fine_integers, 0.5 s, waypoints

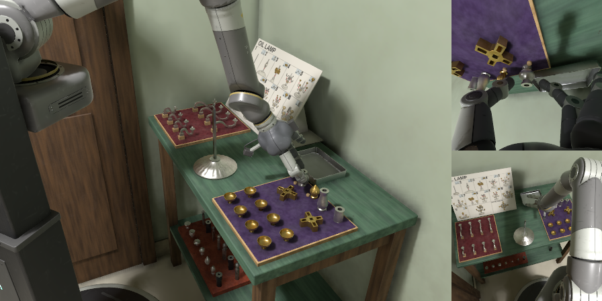R 453 -527 63, 24 -52 -82, 91 42 0, 49, tips 0 -37 176, 30 125 157, 0 35 178, -30 125 157. Base. Camera -516 -772 712, 77 38 -51, 44 -90 -1
45264,-52740,6333,14002,21789,-4369,4937,0,-3729,17575,3034,12452,15695,0,3538,17804,-3034,12454,15692,0,0,0

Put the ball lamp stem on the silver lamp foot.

45293,-52731,6287,13995,21884,-4420,3936,0,-3279,17575,3034,12440,15739,0,3088,17804,-3034,12440,15739,69,0,6
